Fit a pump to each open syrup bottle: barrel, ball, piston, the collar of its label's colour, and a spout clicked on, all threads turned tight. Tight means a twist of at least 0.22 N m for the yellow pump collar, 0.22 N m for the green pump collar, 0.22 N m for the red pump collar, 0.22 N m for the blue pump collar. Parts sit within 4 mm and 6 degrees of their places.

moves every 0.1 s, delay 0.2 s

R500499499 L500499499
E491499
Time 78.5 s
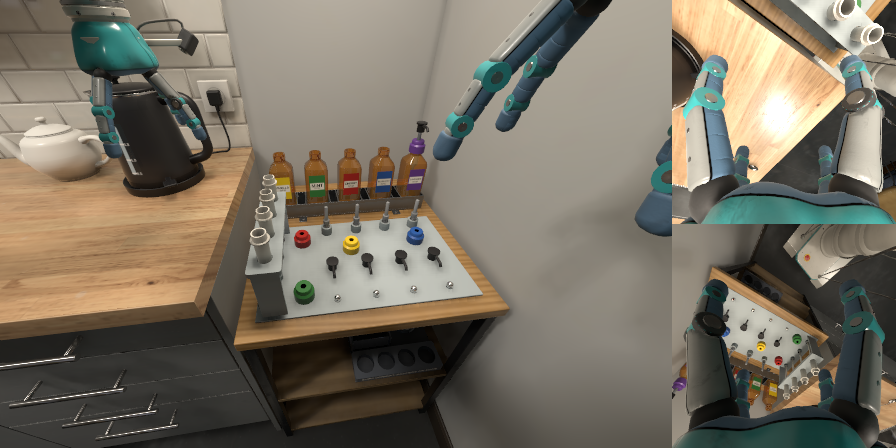C538 R538519290500600500400500507126t500427623i572500623m500572623r428500623e576409265 L432532344500600500600500492126t500573623i573500623m500427623r427500623e385481289 E505538

E467497
E433494
L500498499 E400490
E376488
E366487
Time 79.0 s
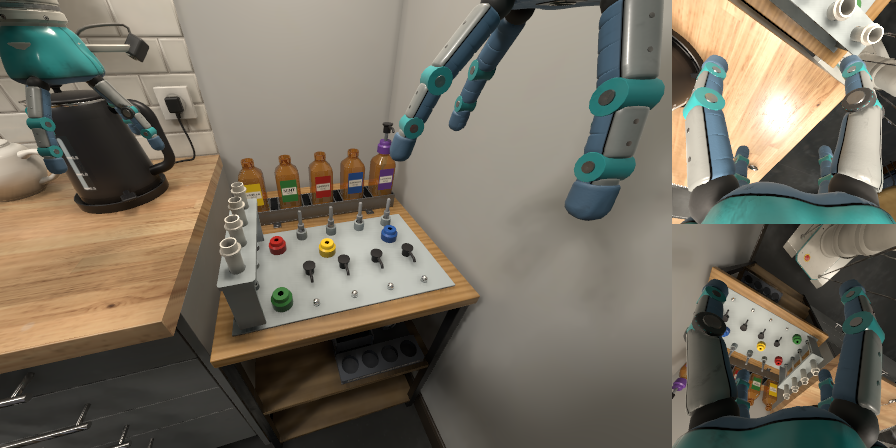C537 R527519296500600500400500491126t500427623i572500623m500572623r428500623e570409277 L414532330500600500600500509126t500573623i573500623m500427623r427500623e377481269 E495537

E372488
E394490
E428493
hold
hold
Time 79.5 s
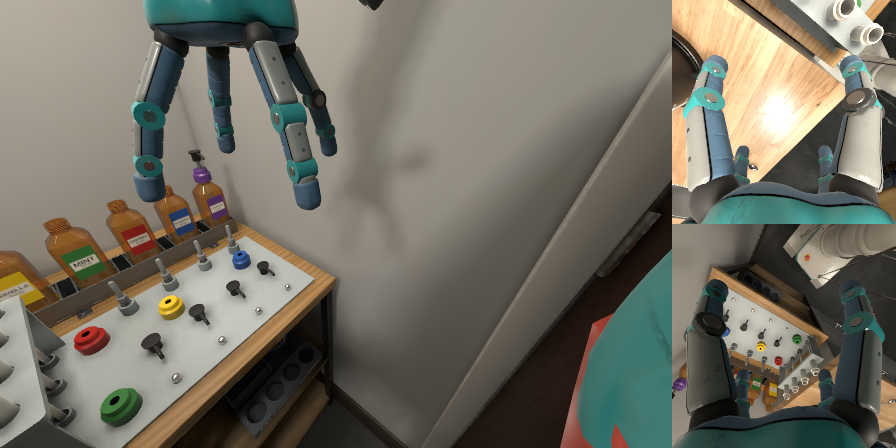C533 R482520297500600500426500432126t500427623i572500623m500572623r428500623e527410308 L371533256500600500574500567126t500573623i573500623m500427623r427500623e379482185 E458533

hold
hold
hold
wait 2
B498500505
B493500517
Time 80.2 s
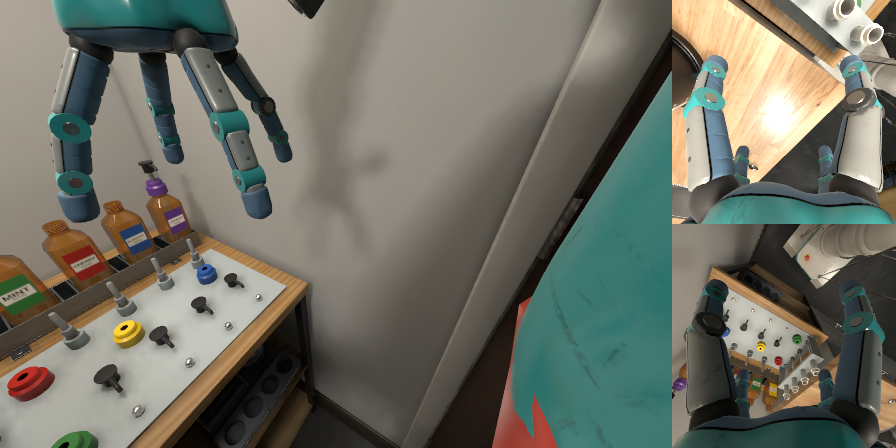C533 R476521295500600500433500426126t500427623i572500623m500572623r428500623e520410310 L369533244500600500568500574126t500573623i573500623m500427623r427500623e383482174 E453533

B487500534
R502497496 L502497496 B482500550
L502498496 B478501561
B476503570
R499500501 L500499500 B475504577
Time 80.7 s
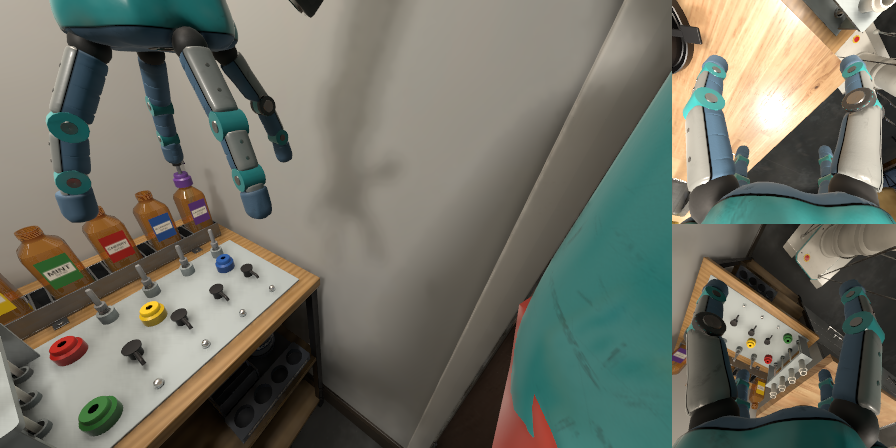C533 R476520295500600500433500426126t500427623i572500623m500572623r428500623e521410310 L369533244500600500568500574126t500573623i573500623m500427623r427500623e381482177 E453533

B476505582
L500499499 B479506578
B484508567
B490510551
B496511532
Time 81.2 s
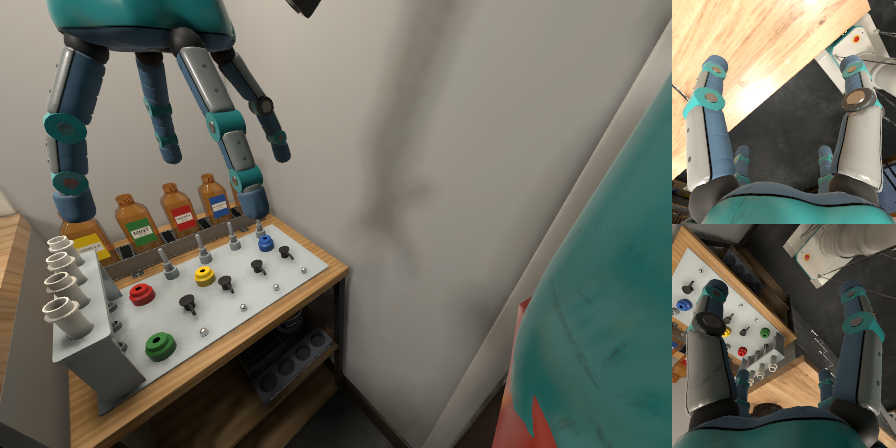C533 R475520295500600500433500426126t500427623i572500623m500572623r428500623e520411311 L369533244500600500568500574126t500573623i573500623m500427623r427500623e381482176 E453533

L499499502 B499512521
R501499501 B500512521
L502498500 B500513531
B500514541
B501515551
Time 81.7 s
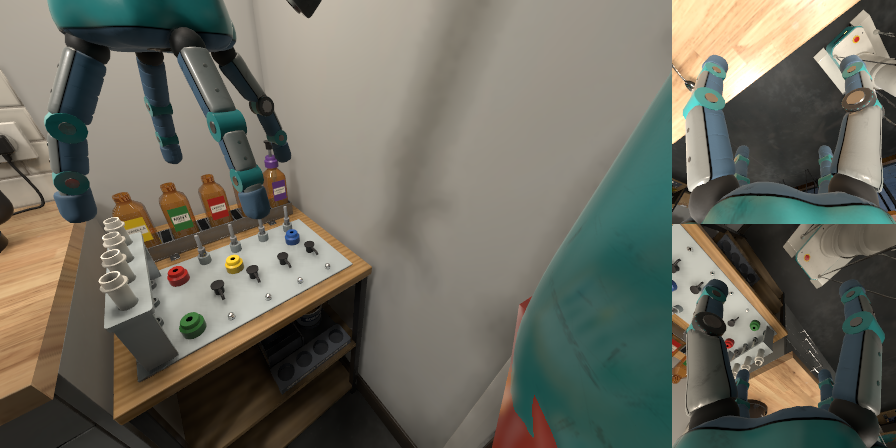C533 R476521295500600500433500426126t500427623i572500623m500572623r428500623e521410309 L369533244500600500568500574126t500573623i573500623m500427623r427500623e383482174 E453533

L500499499 B502517560
B502518566
R499499500 B503520570
B504522573
R500499499 L499499499 B504525573
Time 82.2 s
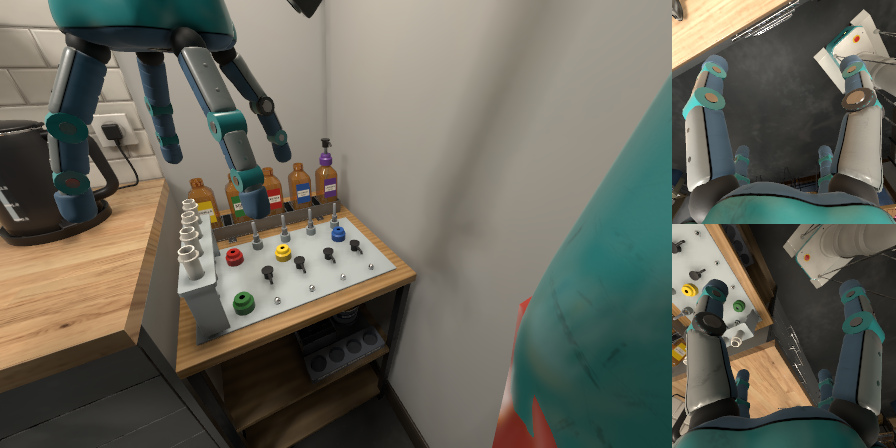C533 R476520295500600500433500426126t500427623i572500623m500572623r428500623e522410309 L369533244500600500568500574126t500573623i573500623m500427623r427500623e382482176 E453533

B505527568
B505529568
B505532559
B504534550
B504536547
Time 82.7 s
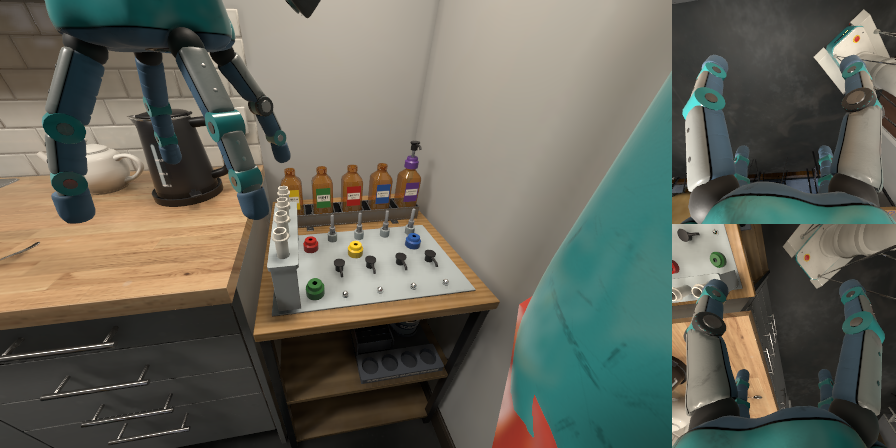C533 R475520295500600500433500426126t500427623i572500623m500572623r428500623e522411309 L368533244500600500568500574126t500573623i573500623m500427623r427500623e382482176 E453533

B503538539
B502540527
L501499502 B502542518
B501542515
B502544500
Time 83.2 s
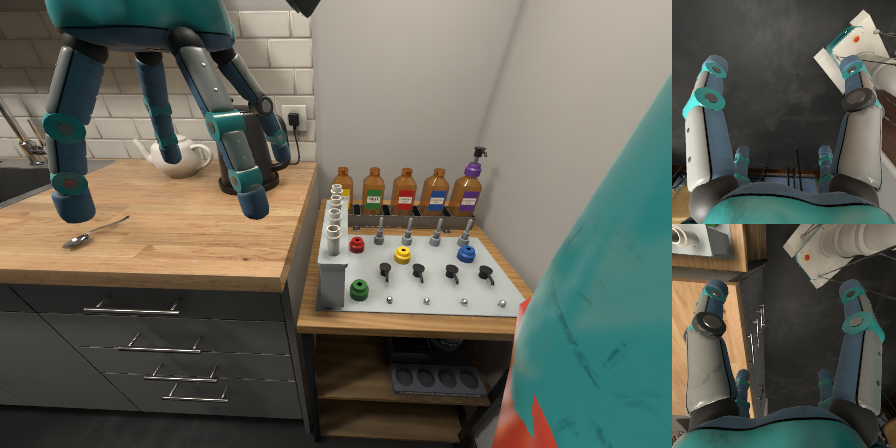C533 R476520295500600500433500426126t500427623i572500623m500572623r428500623e521410309 L369534244500600500568500574126t500573623i573500623m500427623r427500623e383482174 E453533

B509544505
R501499500 B523545519
B537545526
L495502502 B543544530
B540543527
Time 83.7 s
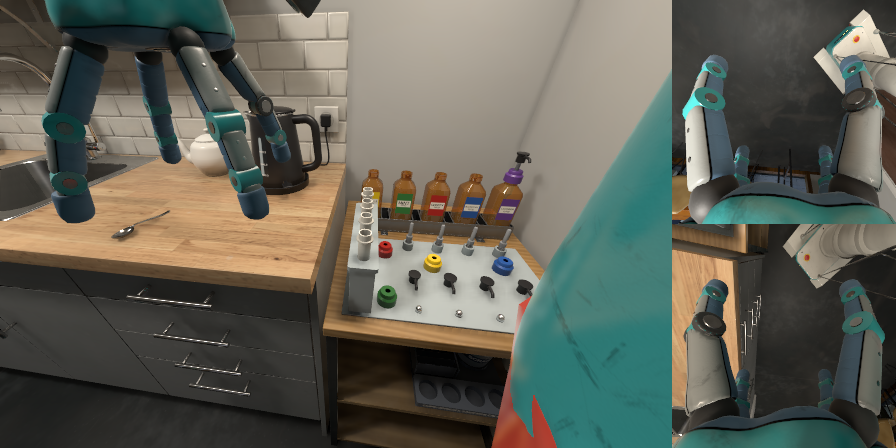C533 R475520295499600500433500426126t500427623i572500623m500572623r428500623e522411309 L368533244499600500568500574126t500573623i573500623m500427623r427500623e383483175 E453533

B530543513
B515545491
L504497497
R505497497
hold
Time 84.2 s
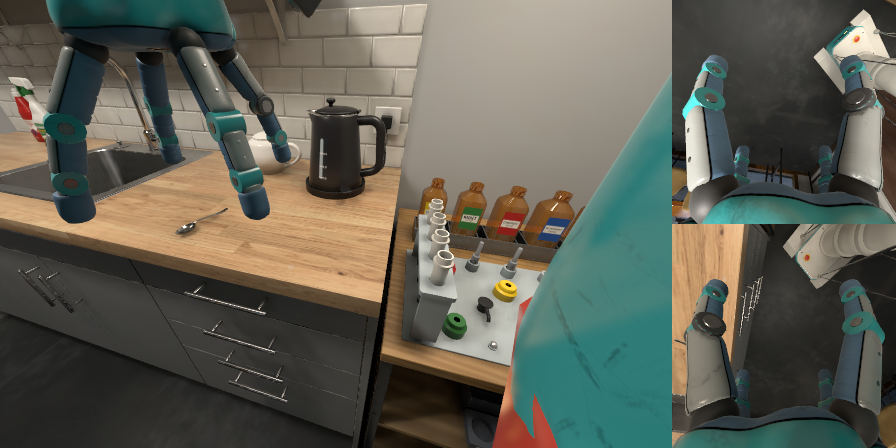C533 R476521295500600500433500426126t500427623i572500623m500572623r428500623e520410309 L369534244500600500568500574126t500573623i573500623m500427623r427500623e385482171 E453533

hold
hold
R500499499
hold
hold
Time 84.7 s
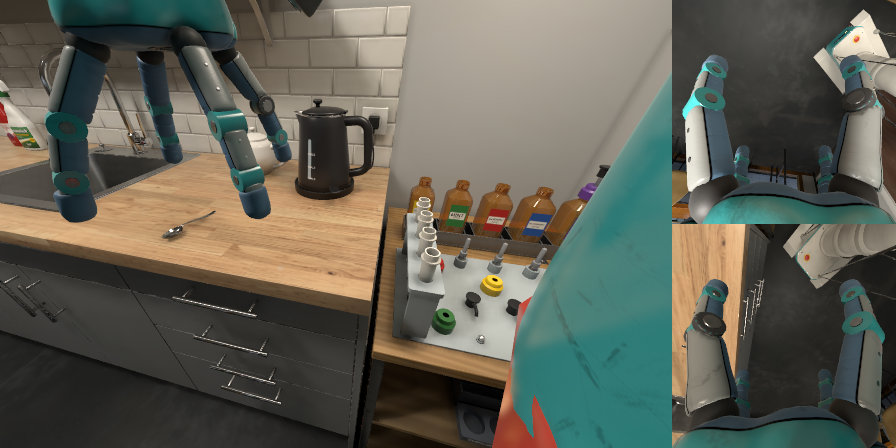C533 R476520295500600500433500426126t500427623i572500623m500572623r428500623e521410309 L369534244500600500568500574126t500573623i573500623m500427623r427500623e384482174 E453533

hold
B500500500
R500499499499500500500
R499500495497500501500
R498501489494499501500 L501498497
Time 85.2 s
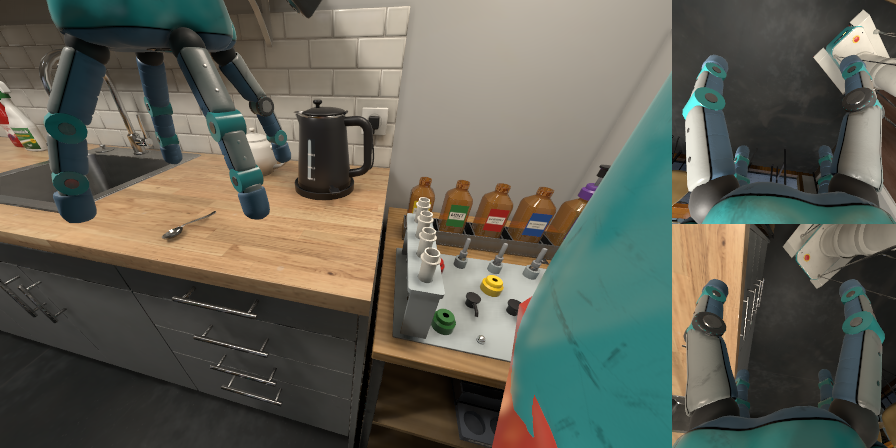C533 R476520295500600500433500426126t500427623i572500623m500572623r428500623e520410310 L369533244500600500568500574126t500573623i573500623m500427623r427500623e384482173 E453533

R497500483491499503500e499506508
R495501481488500504500e500508510 L502498499
R492501479486500505500e501512515 L501499502
R488499476483500506500e502515520
R485496474481501508500e502517522
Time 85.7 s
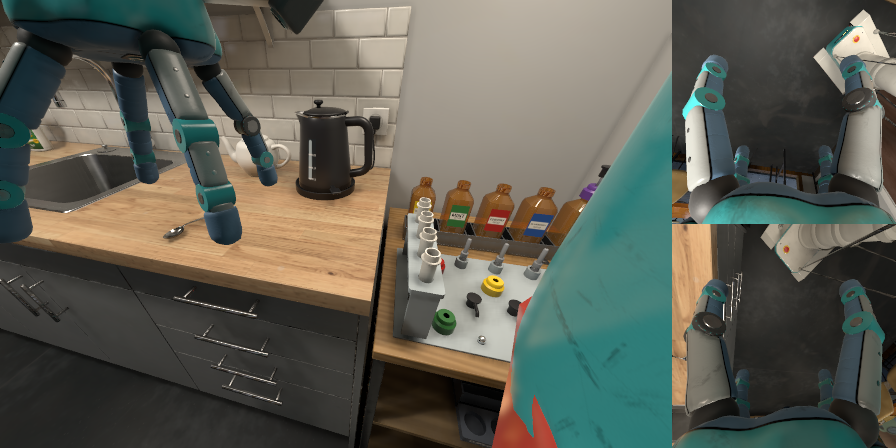C533 R473521287496599484434485427126t500427623i572500623m500572623r428500623e520413314 L369533244500600500568500574126t500573623i573500623m500427623r427500623e383482173 E453533

R483493474480502510500e503520524
R479490477479504513500e506523527 L501499499
R475487482479506514500e508526528
R472484489480509515500e510528528
R470482498481512516500e513530528
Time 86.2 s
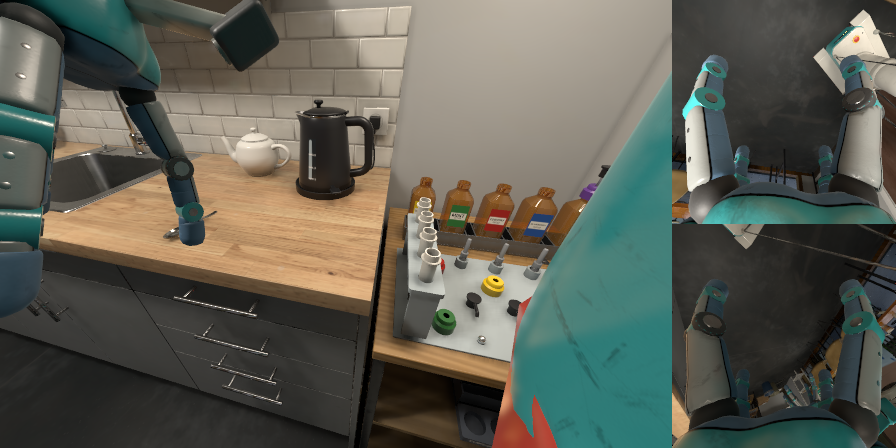C533 R463518273477584450437449442126t500427623i572500623m500572623r428500623e521423325 L369533244500600500568500574126t500573623i573500623m500427623r427500623e383482174 E453533

R470482508484515516500e516533528
R470485520487518515500e518535527
R472489532489521513500e521536525
R477495543492524510500
R485502551495525506500e528537521
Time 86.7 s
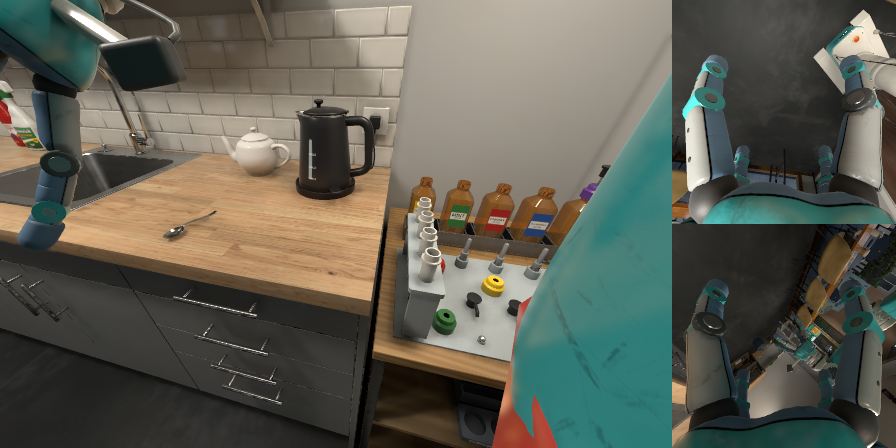C533 R445509277442555440445419478126t500427623i572500623m500572623r428500623e528439340 L369533244500600500568500574126t500573623i573500623m500427623r427500623e383482173 E453533

R494510558498526502500e530537518
R504521564500526497500e535536516
R515529564501524492500e536535512
R525534559501520488500e536531508
R536539553501517484500e538529505
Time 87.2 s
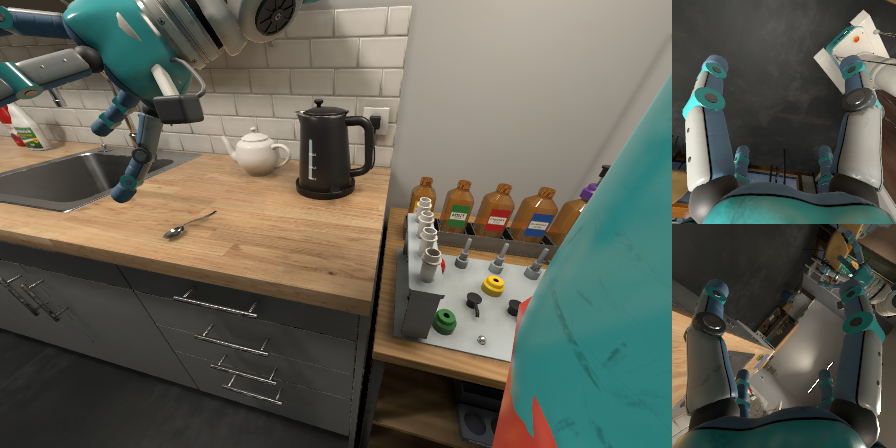C533 R440515309418550471446416509126t500427623i572500623m500572623r428500623e544457350 L369533244500600500568500574126t500573623i573500623m500427623r427500623e383482173 E453533

R546541544499513481500e538523502
R553540535497509479500e538521499
R557537525495505479500e536518497
R560534515493502480500e535514495
R560526507491499482500e534508492
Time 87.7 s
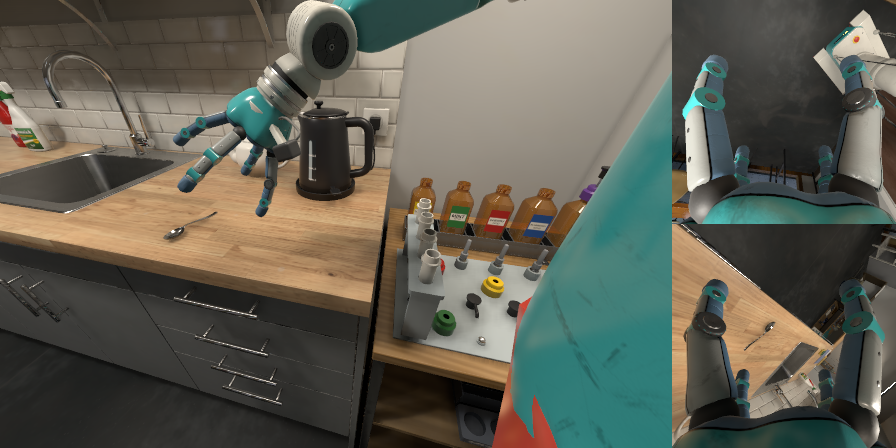C533 R463538335435575489425439526126t500427623i572500623m500572623r428500623e564472352 L369534244500600500568500574126t500573623i573500623m500427623r427500623e383482173 E453533

R558521499488496484500e531506492
R554513494486494487500e529503491
R550507490486493489500e527502490
R546501487486493492500e524500490
R540497486486493495500e522498491
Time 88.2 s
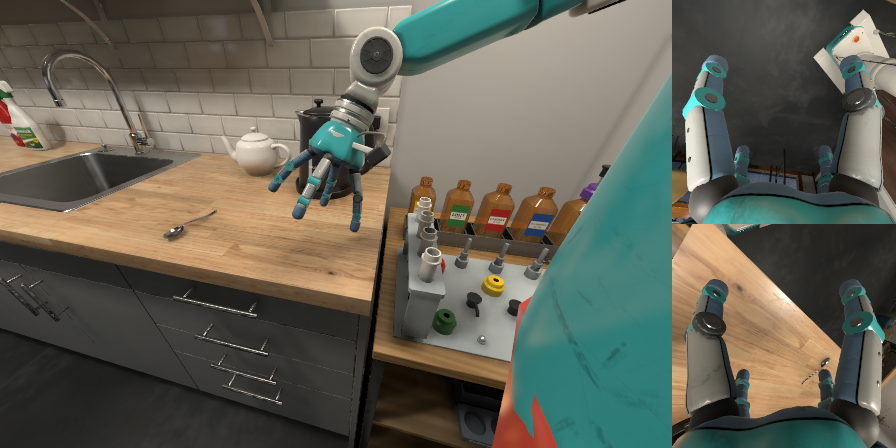C533 R495550336461587470410470530126t500427623i572500623m500572623r428500623e582476348 L369533244500600500568500574126t500573623i573500623m500427623r427500623e383482173 E453533

R534493486486494498500e520496491
R529490487487494500500e516496492
R525489488488494501500e513496493
R520489490490495502500e510497494
R516489492491496502500
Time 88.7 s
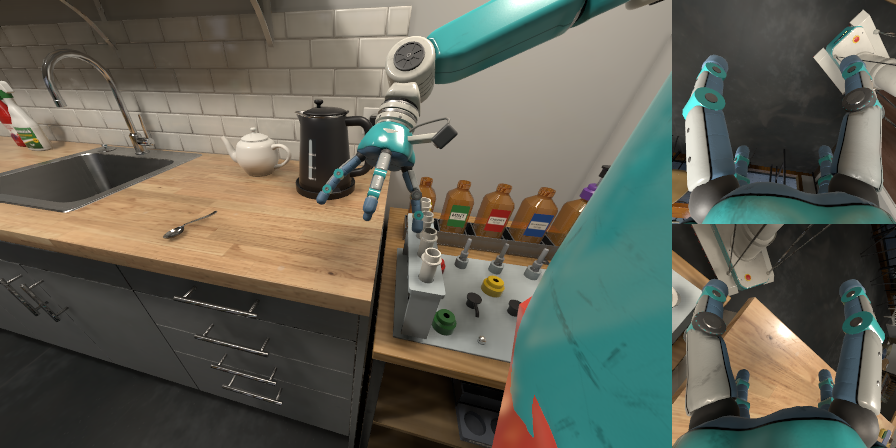C533 R514548328471578445405482525126t500427623i572500623m500572623r428500623e593475343 L369534244500600500568500574126t500573623i573500623m500427623r427500623e383482173 E453533

R512490493493497502500
R509491495495498502500
R506494496496499501500
R503496498498499501500
R502498499
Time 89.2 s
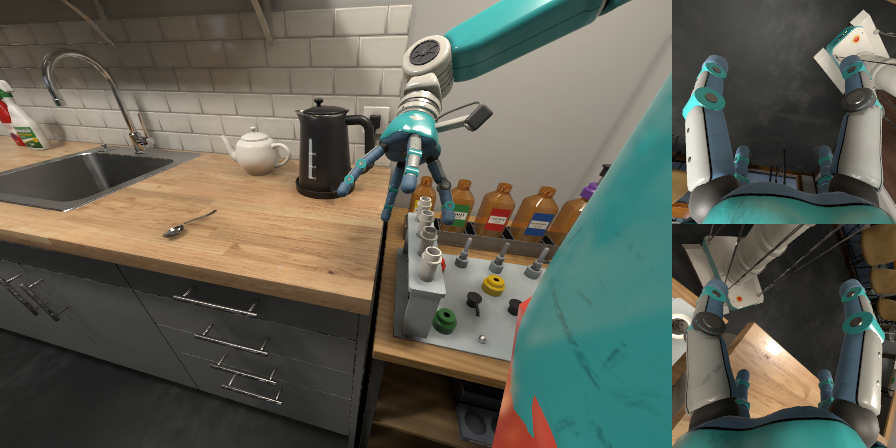C533 R521542325472569433404482521126t500427623i572500623m500572623r428500623e598471341 L369533244500600500568500574126t500573623i573500623m500427623r427500623e383482173 E453533

hold
hold
hold
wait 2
R501498499
hold
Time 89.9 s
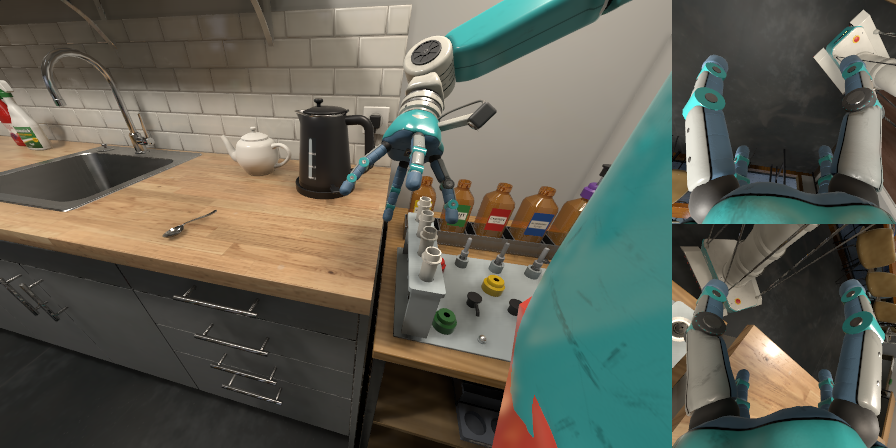C533 R522542324472568432404482521126t500427623i572500623m500572623r428500623e598471340 L369533244500600500568500574126t500573623i573500623m500427623r427500623e383482173 E453533

hold
R500499499
hold
R500499501501500499500
R501499504502499498500e501507500
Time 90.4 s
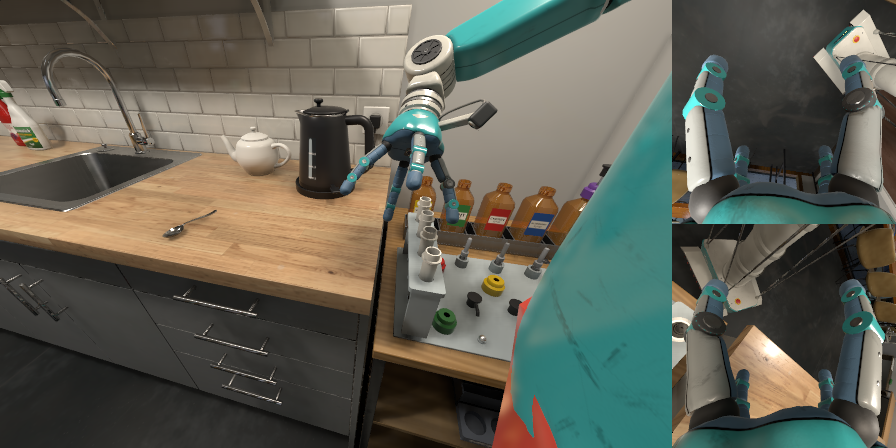C533 R522542324472568432404482521126t500427623i572500623m500572623r428500623e598471340 L369533244500600500568500574126t500573623i573500623m500427623r427500623e383482173 E453533

R501500507504498497500e502508500
R502501511506499495500e499509501
R502500515508500494500e499511501
R502500520509501493500e500514500 Le500501500
R503499525511503492500e501515499 Le500501500
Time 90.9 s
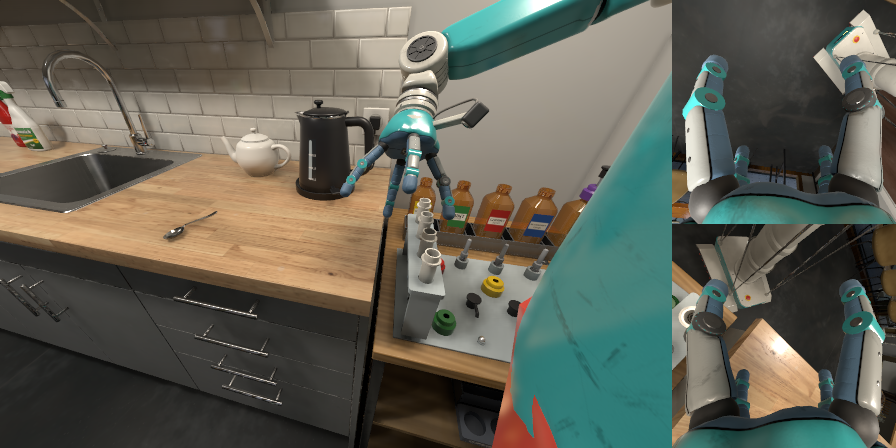C533 R522543328478574437403486518126t500427623i572500623m500572623r428500623e598474340 L369534244500600500568500574126t500573623i573500623m500427623r427500623e383482173 E453533

R506499529513505491500e502517498
R508497533514509490500e503518497
R511496537515513490500e503519496
R515494540515516490500e504519495
R520492541515519490500e505517494
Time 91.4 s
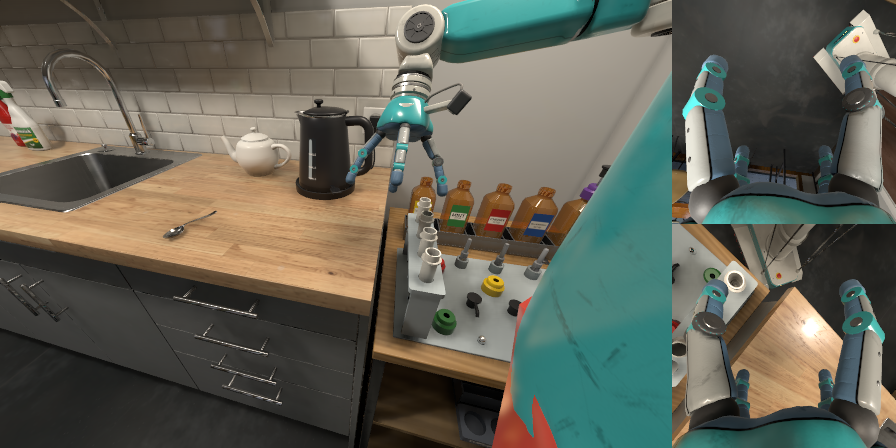C533 R525543345485589458404497528126t500427623i572500623m500572623r428500623e599482340 L369533244500600500568500574126t500573623i573500623m500427623r427500623e383483173 E453533

R525491540514521490500e508516492
R528490537513522490500e507516492
R530490532511523491500e507514492
R531490527510522493500e508512491
R530491523508520494500e507510492
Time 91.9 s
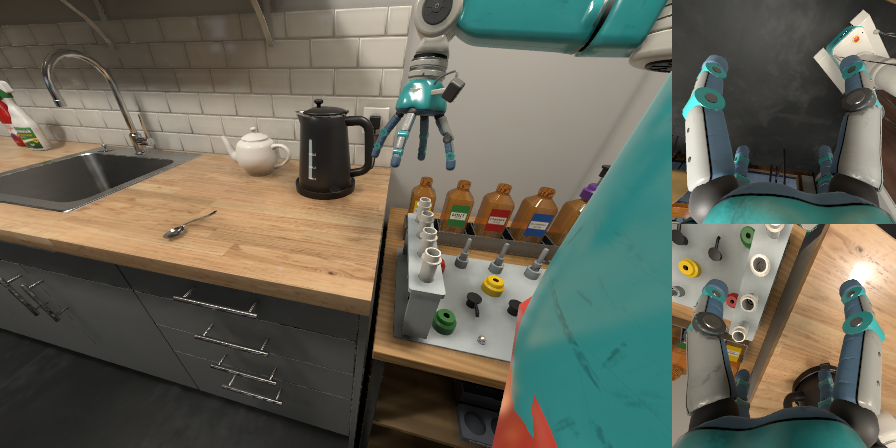C533 R538539367492599486422503562126t500427623i572500623m500572623r428500623e603492336 L369533244500600500568500574126t500573623i573500623m500427623r427500623e383483173 E453533

R526492517506517495500e505507494
R520494511505513496500e504506495
R513496506503508497500e503503497
R507497503501504499500e501501499
hold
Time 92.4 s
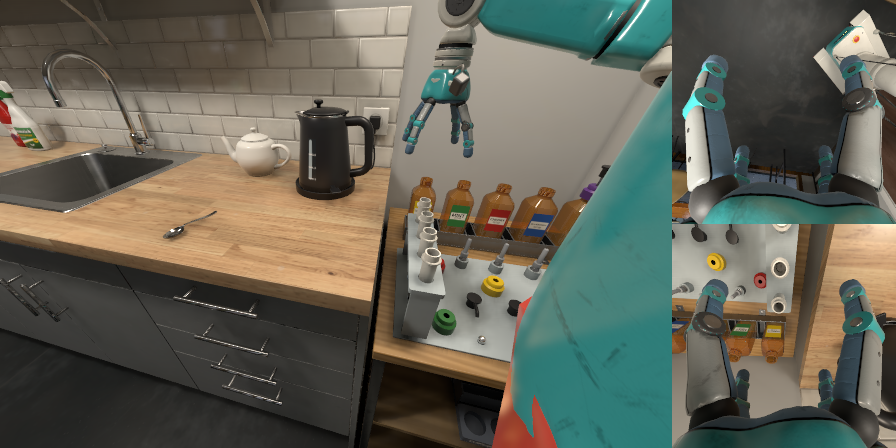C533 R552536377499600499446500584126t500427623i572500623m500572623r428500623e606497332 L369533244500600500568500574126t500573623i573500623m500427623r427500623e383483173 E453533

hold
hold
R500499499
R500502499 L501502499
R500509499e501506500 L501509499e500508500
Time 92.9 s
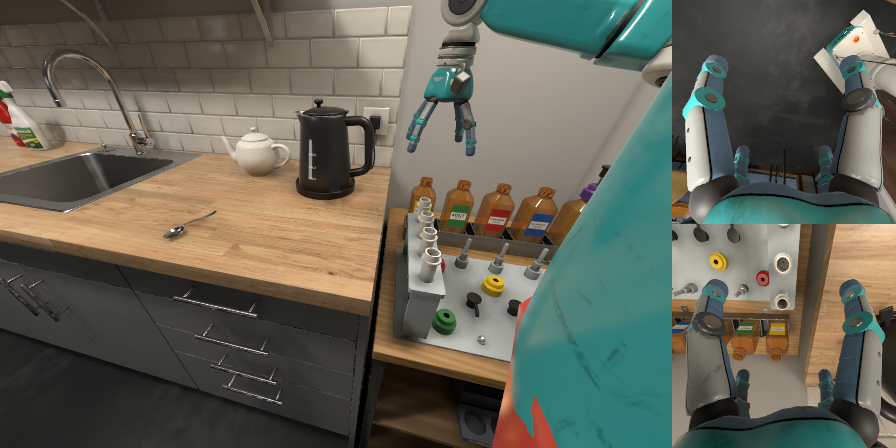C533 R553535378500600499447500585126t500427623i572500623m500572623r428500623e606497332 L369533244500600500568500574126t500573623i573500623m500427623r427500623e383483173 E453533

R501517499e502512500 L501517500e500515500
R501522500e502517500 L500521500e500520500
R500521500e501517500 L500520500e500520500
R500517499e501515500 L500517499e500518500
R501510499e501511501 L501510499e499514500
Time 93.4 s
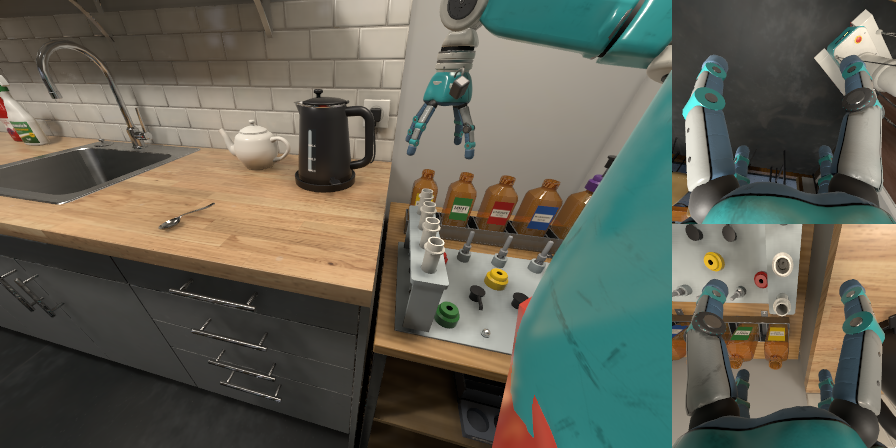C533 R553537378500600500447500585126t500427623i572500623m500572623r428500623e607495332 L369535244500600500568500574126t500573623i573500623m500427623r427500623e383481173 E453533

Re501504501
hold
L500497500
hold
hold
